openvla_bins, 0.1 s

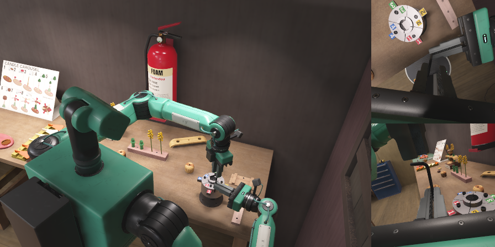R 125 247 1207, -83 -34 44, 55 -41 73, 4. L 118 184 1160, -3 81 58, 44 53 -72, 19. Base. Camera 1085, 3 -82 -58

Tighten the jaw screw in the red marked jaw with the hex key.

127 128 127 129 129 128 0 128 128 128 128 128 128 44 128 128 128
